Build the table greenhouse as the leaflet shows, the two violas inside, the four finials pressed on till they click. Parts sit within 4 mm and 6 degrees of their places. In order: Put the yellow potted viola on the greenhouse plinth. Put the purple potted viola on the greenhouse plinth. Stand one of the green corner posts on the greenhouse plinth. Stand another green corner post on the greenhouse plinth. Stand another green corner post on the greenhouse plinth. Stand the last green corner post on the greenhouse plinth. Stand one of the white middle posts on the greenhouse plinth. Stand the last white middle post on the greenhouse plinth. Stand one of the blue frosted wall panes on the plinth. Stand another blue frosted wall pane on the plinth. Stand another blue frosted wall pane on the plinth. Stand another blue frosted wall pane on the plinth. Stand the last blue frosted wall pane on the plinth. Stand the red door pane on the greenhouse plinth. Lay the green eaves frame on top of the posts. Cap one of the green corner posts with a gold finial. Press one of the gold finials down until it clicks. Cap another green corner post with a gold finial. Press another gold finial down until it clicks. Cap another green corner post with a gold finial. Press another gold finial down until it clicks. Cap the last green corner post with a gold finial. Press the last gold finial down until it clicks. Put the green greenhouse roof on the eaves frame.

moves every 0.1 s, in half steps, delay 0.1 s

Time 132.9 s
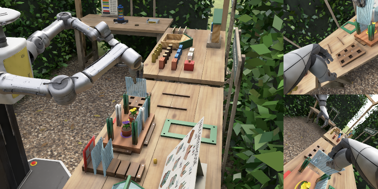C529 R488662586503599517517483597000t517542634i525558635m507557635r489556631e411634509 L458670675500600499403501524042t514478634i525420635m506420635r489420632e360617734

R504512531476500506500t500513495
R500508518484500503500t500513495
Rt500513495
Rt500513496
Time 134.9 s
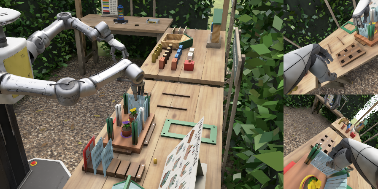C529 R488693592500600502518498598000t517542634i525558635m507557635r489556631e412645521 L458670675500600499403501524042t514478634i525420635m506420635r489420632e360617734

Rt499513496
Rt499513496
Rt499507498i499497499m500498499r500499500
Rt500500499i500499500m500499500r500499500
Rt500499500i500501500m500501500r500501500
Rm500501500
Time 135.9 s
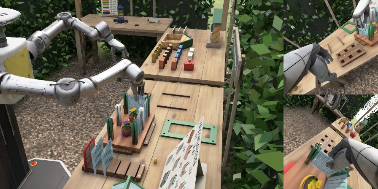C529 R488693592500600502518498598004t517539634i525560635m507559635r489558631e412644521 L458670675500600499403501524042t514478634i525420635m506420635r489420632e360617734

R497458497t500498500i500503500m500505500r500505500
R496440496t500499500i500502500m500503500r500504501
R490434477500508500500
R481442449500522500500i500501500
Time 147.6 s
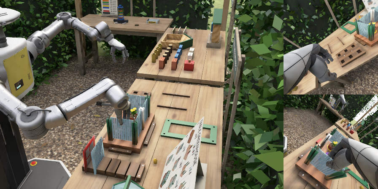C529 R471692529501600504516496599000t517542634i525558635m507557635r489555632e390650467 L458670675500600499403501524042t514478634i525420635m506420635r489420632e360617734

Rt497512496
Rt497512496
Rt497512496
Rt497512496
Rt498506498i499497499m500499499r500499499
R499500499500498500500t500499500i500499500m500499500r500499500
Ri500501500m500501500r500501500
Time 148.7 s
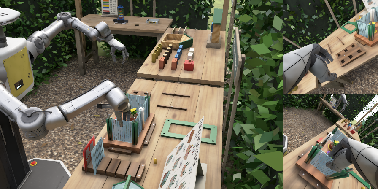C529 R471693529501600504515496599003t517539633i525560635m507558635r489556631e390651468 L458670675500600499403501524042t514478634i525420635m506420635r489420632e360617734

R497476500t499491500i500510500m500511500r500511500
R496458498t499496500i500504500m500505500r500508500
R496440498500502500500i500501500m500503500r500506500e506464497
R492432491500510500500t500502501
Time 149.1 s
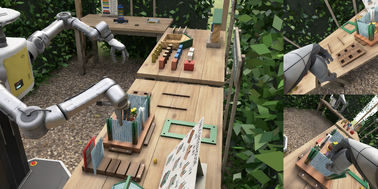C529 R471687529501600504515496599017t516533634i525567635m507566635r489566631e391647467 L458670675500600499403501524042t514478634i525420635m506420635r489420632e360617734

R487444482501522501500r500501500
R480460472501532501500
R478474466500538503500
R478480466499540501500
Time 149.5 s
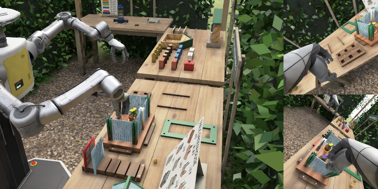C529 R469677526501600504528496596015t516535635i525566635m507566635r489567631e387643462 L458670675500600499403501524042t514478634i525420635m506420635r489420632e360617734

R478486469499540501500
R478490469500538500500
R476494468501538501500
R476496468501540501500
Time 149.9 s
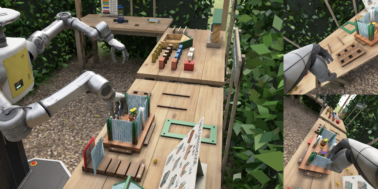C529 R465674520501600503554497584015t516535635i525566635m507566635r489567631e378640453 L458670675500600499403501524042t514478634i525420635m506420635r489420632e360617734

R476498468499540501500
R478498469499540501500
R478500469499540501500
R478500469500538500500
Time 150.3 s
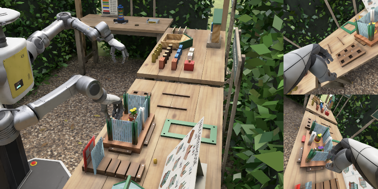C529 R461674512500600503577498563015t516535635i525566635m507566635r489567631e368639446 L458670675500600499403501524042t514478634i525420635m506420635r489420632e360617734

R478502469500538500500
R478504469499540501500
R476506470499540501500
R476508470499540501500
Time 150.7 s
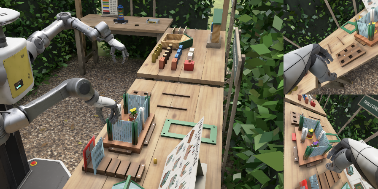C529 R457675506501600502592499539015t516535635i525566635m507566635r489567631e362639442 L458670675500600499403501524042t514478634i525420635m506420635r489420632e360617734

R478508469499538501500e479496489
R478510469499538501500e481502490
R478512469500540500500e482508492
R478518469500540500500e488508495
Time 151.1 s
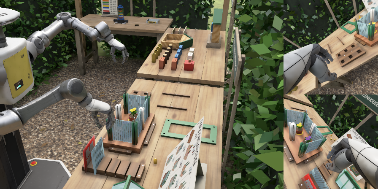C529 R453676500500600501599499516015t516535635i525566635m507566635r489567631e358639440 L458670675500600499403501524042t514478634i525420635m506420635r489420632e360617734

R478520469499540501500e488512495
R479524471499538501500e494518500
R479530473499534501500e494520500
R483534478497526500500e494520500
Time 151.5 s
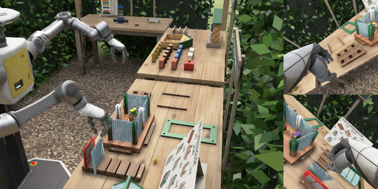C529 R448681494500600501599500485015t516535635i525566635m507566635r489567631e355642439 L458670675501600499403501524042t514478634i525420635m506420635r489420632e360617734

R489532485497518500500
R493524495500508500500
R496512498
hold
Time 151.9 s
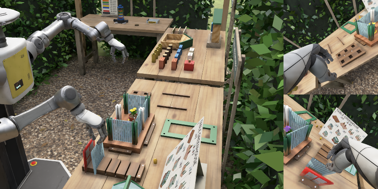C529 R447687491501600500597500474015t516535635i525566635m507566635r489567631e354645439 L458670675500600499403501524042t514478634i525420635m506420635r489420632e360617734

hold
hold
R496510501
R493524501
R491544502
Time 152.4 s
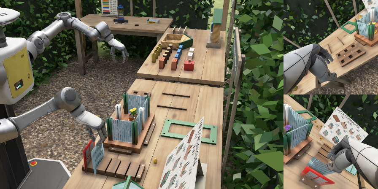C529 R446690491500600500597500474015t516535635i525566635m507566635r489567631e353646439 L458670675500600499403501524042t514478634i525420635m506420635r489420632e360617734

R493552504500500500500t500503500i500499500m500499500r500498500
R494548503t501506500i500496500m500496500r500495500
R497530500r500495500
R497514500t501506500i500495500m500495500r500495500
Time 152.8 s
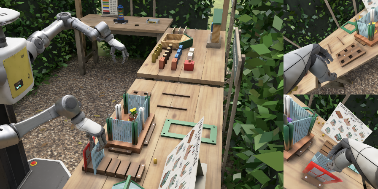C529 R445699492500600500597500474007t517539635i525563635m507563635r489563632e352652439 L458670675500600499403501524042t514478634i525420635m506420635r489420632e360617734

R497504500t501505500i500495500m500495500r500495500
Rt501505500i499495500m500495500r500495500
Rt500500499m500495500r500495500
Rt501507498i499498499m499500500r500499499
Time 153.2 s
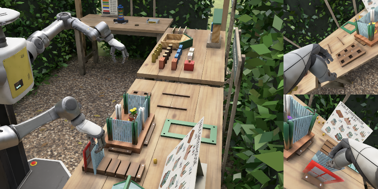C529 R445699492500600500597500474001t517541635i525559636m507559636r489558632e352652439 L458670675501600499403501524042t514478634i525420635m506420635r489420632e360617734

Rt501513495i499496498m499499499r500498499
Rt502519493i499495497m499499498r500498499
Rt502516494i499493497m500497498r500498499
R497496500t501515495m500496498r500497499
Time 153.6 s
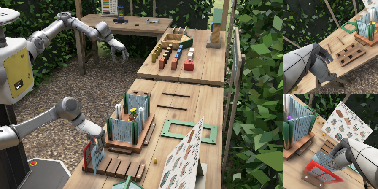C529 R445700492500600500597500474000t517544634i525559635m506560635r489559632e352652439 L458670675500600499403501524042t514478634i525420635m506420635r489420632e360617734

R497484500t501514495
R499468499t501514495
R500450500t501514495
R504434499t501514495
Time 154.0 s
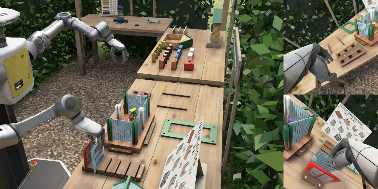C529 R445696492500600500597500474000t517544634i525559635m506559635r489559632e352651439 L458670675500600499403501524042t514478634i525420635m506420635r489420632e360617734

R520420501t501514495e529458506
R539414508t501514495e550456517
R554408521t501514495
R559408538t500514495
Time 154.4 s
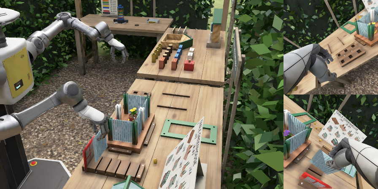C529 R453678493500600500597500474000t517544634i525559635m506559635r489558632e361641441 L458669675501600499403501524042t514478634i525420635m506420635r489420632e360617734

R551410556499502499500t500514495
R540414571499502496500t500514495r500497499
R524422586499500493500t500514495
R511430595500500492500t500514495
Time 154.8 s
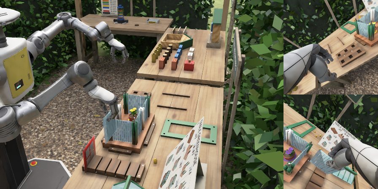C529 R462661507502600500596498474000t517544634i525559635m506559635r488557632e376636451 L458670675500600499403501524042t514478634i525420635m506420635r489420632e360617734

R499440603499500490500t500514495
R489450607499500487500t500514495e561480556
R479462611501500486500t500514495e555484555
R472472609499500484500t500514495
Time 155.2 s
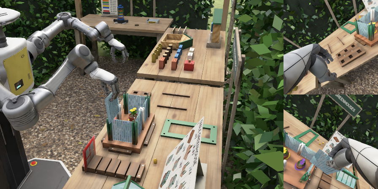C529 R461651526509600499596491473000t517544634i525559635m506559635r488557632e386632459 L458670675500600499403501524042t514478634i525420635m506420635r489420632e360617734

R468488605499500484500t500514495e547484555
R470506592499500484500t500514495e537480547
R478520560501500489500t499514495e524496530
R487526528t499514495e513512515
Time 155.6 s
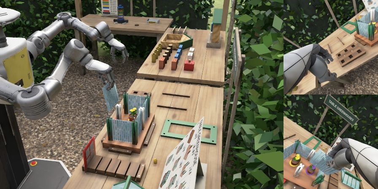C529 R456650547520598498594480473000t517544634i525559635m506559635r488557632e395629470 L458670675500600499403501524042t514478634i525420635m506420635r489420632e360617734

R494518505501500499500t499514495
Rt499514495
Rt499514495
Rt499514495
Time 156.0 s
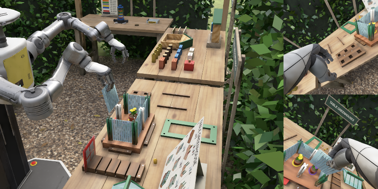C529 R455653549521598499594479473000t517544634i525559635m506559635r488557632e396630472 L458670675500600499403501524042t514478634i525420635m506420635r489420632e360617734

R497500500t499514495
R496506498500496500500t499514495
R496512498499492499500t499514495
R494516497499488499500t499514495
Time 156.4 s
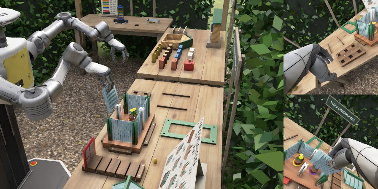C529 R455654549521598499594479475000t517544634i525559635m506559635r488557632e396631472 L458670675500600499403501524042t514478634i525420635m506420635r489420632e360617734

R493518498499486499500t499514495
R496522498499490499500t498514495
R497522500t498514495
R497518500t498514495
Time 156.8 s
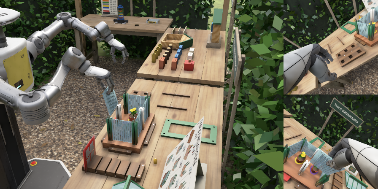C529 R454659549522597500596478482000t517544634i525559635m506559635r488557632e394635469 L458670675500600499403501524042t514478634i525420635m506420635r489420632e360617734

R497510500t498514495
R497506497499500501500t498514495
R496502496496500501500t498514495
R497502500493500501500t498514495
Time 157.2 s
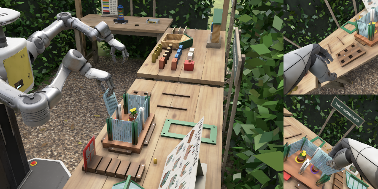C529 R454661549522598498596478483000t517544634i525559635m506559635r488557632e394635470 L458670675500600499403501524042t514478634i525420635m506420635r489420632e360617734

R498502504493500501500t498514495
R495500507496500504500t498514495
R496498504500500506500t498514495
R506500497504500513500t498514495
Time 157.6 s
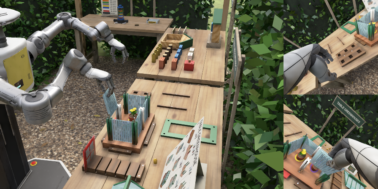C529 R454662550519598495597480483000t517544634i525559635m506559635r488557632e396635472 L458670675500600499403501524042t514478634i525420635m506420635r489420632e360617734

R520502493506500522500t497514495
R529508490507500526500t497514495
R530510492507500523500t497514495
R519508494506500513500t497514495
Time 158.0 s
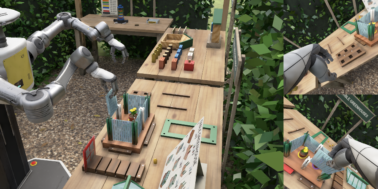C529 R459664549503600499598497483000t517543634i525559635m506559635r488557632e397634473 L458670675500600499403501524042t514478634i525420635m506420635r489420632e360617734

Rt497513495
Rt497513495
Rt497513495
Rt497514495
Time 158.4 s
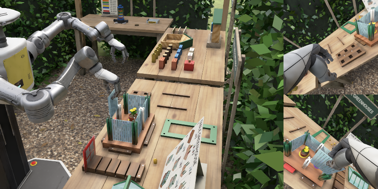C529 R459664549501600501598499483000t517543634i525559635m506559635r488557631e397634473 L458670675501600499403501524042t514478634i525420635m506420635r489420632e360617734

Rt497514495
R500500497t497514495
R499500496t497513495
Rt497513495r500497499
R496498498500500500500t496513495
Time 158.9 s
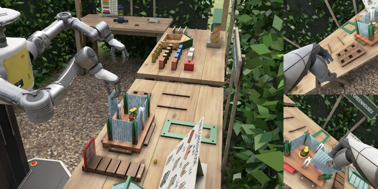C529 R460664548502600501598499483000t517543634i525559635m506559635r488557631e397634473 L458670675500600499403501524042t514478634i525420635m506420635r489420632e360617734

Rt496513495
Rt496514495
Rt496514495m500498499
R499508499t496514495
R499520499t496514495e499504499
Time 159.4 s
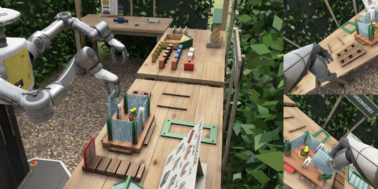C529 R460664549501600500598499483000t517543634i525559635m506559635r488556631e397634473 L458670675500600499403501524042t514478634i525420635m506420635r489420632e360617734

R499546499499500501500t496513495e497518497
R497568497t496513495e496536498
R499588499t496513495e493556498
R499592499t496513495
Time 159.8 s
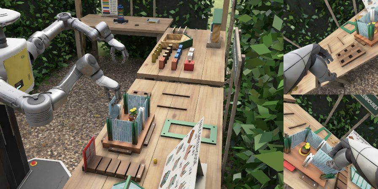C529 R460677549501600500598499483000t517543634i525559635m506559635r488556631e396640473 L458669675501600499403501524042t514478634i525420635m506420635r489420632e360617734

R497584497t496513495
R497562497t496513496
R497538500t496513496
R497524500t496513495
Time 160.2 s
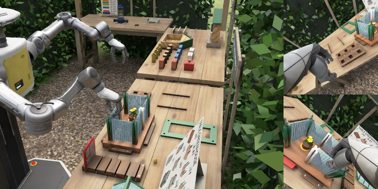C529 R460692549501600500598499483000t517543634i525559635m506559635r488556631e394649473 L458670675500600499403501524042t514478634i525420635m506420635r489420632e360617734

Rt496514495
R497504497t496513495
R497502497t496513495
Rt496513495
Rt496511496i499493498
R497500497t498505499i499497499m500499500r500499500
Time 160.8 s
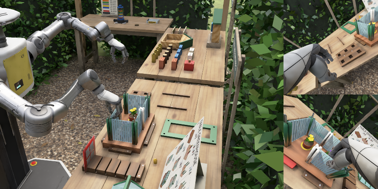C529 R460693549501600500598499483000t517543634i525559635m506559635r488556631e394650473 L458670675500600499403501524042t514478634i525420635m506420635r489420632e360617734

R497498497500498500500t500499500i500501500m500501500r500501500
R497498497
R497496497i500501500m500501500r500501500
Rt500499500i500501500m500501500r500501500
R497490500t500498500i500502500m500503500r500503500
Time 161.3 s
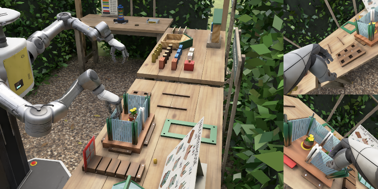C529 R460693548501600500599499484002t517541634i525561635m506560635r488557632e394650472 L458670675500600499403501524042t514478634i525420635m506420635r489420632e360617734

R497480500t499493500i500506500m500506500r500507500
R499470499t500499500i500501500m500501500r500504500
R497458497t500497500i500503500m500503500r500505500
R494448500t500498500m500502500r500504500
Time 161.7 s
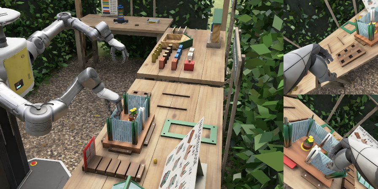C529 R460689548501600500599499483010t516537634i525565635m506563635r488563632e394647472 L458670675500600499403501524042t514478634i525420635m506420635r489420632e360617734

R476446500e502464493
R452454497
R428464476500502500500
R413474449500504503500
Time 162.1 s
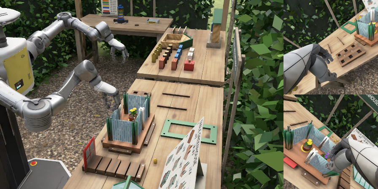C529 R454679548501600500599499483014t516535634i525566635m506566635r488567632e393642469 L458670675500600499403501524042t514478634i525420635m506420635r489420632e360617734

R418488421500506503500
R433500402500506503500
R453510389500506503500
R468516384500506503500e401486420
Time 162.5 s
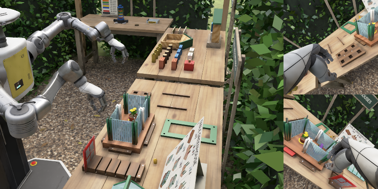C529 R441677535501600500598499480015t516535634i525566635m506566635r488567632e382641457 L458670675501600499403501524042t514478634i525420635m506420635r489420632e360617734

R479522381
R483526383500506500500
R487528387500506500500
R491528398
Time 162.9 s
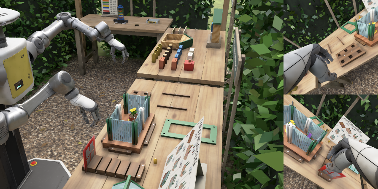C529 R436681511500600500597500477015t516535634i525566635m506566635r488567632e362638442 L458670675500600499403501524042t514478634i525420635m506420635r489420632e360617734

R496526423499504501500
R497520452
R497512479
hold
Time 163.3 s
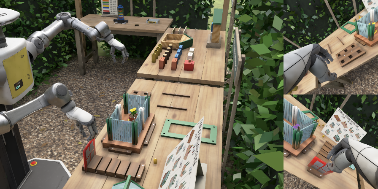C529 R435686495499600500597501474015t516535634i525566635m506566635r488567632e349637436 L458669675501600499403501524042t514478634i525420635m506420635r489420632e360617734

hold
hold
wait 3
R499498501
hold
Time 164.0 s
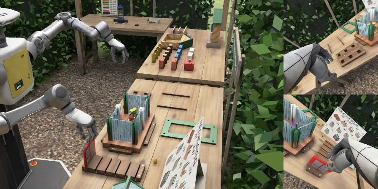C529 R435687494499600500597501474015t516535634i525566635m506566635r488567632e348637436 L458670675500600499403501524042t514478634i525420635m506420635r489420632e360617734

hold
hold
R497510500
R500526500501500499500
R500546500e503522503
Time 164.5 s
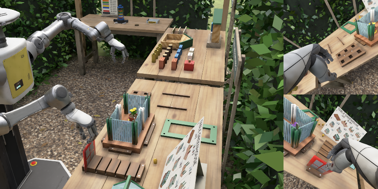C529 R435688494499600500597500474015t516535634i525566635m506566635r488567632e348638436 L458670675500600499403501524042t514478634i525420635m506420635r489420632e360617734

R500556500t500503500i500498500m500499500r500498500
R499548501t501506500i500495500m500496500r500494500
R497534500i500495500
R499516499t501505500i500495500m500496500r500494500
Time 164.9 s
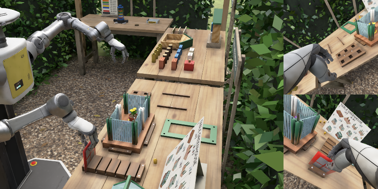C529 R436698495500600500597500474008t517539635i525563636m506564635r488563632e348643436 L458670675500600499403501524042t514478634i525420635m506420635r489420632e360617734

Rt501505500i500495500m500496500r500494500
Ri500495500m500496500r500495500
R497498500t500500499i500495500m500495501r500499499
Rt500500499i499499499m500495500
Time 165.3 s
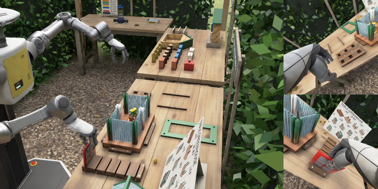C529 R436700494500600500597500474001t517541635i526558636m506558636r488558632e348644436 L458670675500600499403501524042t514478634i525420635m506420635r489420632e360617734

Rt501509497i499496498m500500499r500498499
Rt502516495i499495497m500500498r500499500
Rt502520494i499493497m500499498
R497496500t502517495i498492497m500497498r501497499
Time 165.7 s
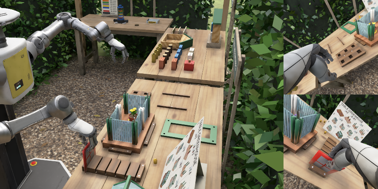C529 R436700494500600500597500474000t517542634i525558635m507559635r488558632e348644436 L458670675500600499403501524042t514478634i525420635m506420635r489420632e360617734

R497486500t501515495i498491497
R500472500t501515495m499496498
R500454500t501515495r500496498
R498442504t501515494
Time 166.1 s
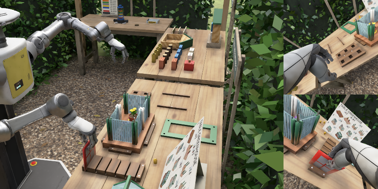C529 R436695494500600500597500474000t517543635i526558636m506559635r489558632e348642436 L458670675500600499403501524042t514478634i525420635m506420635r489420632e360617734

R497442530t501515494
R496450558t501515494r500498499
R497456583499500499500t501515495
R499454598t501515495e584506540
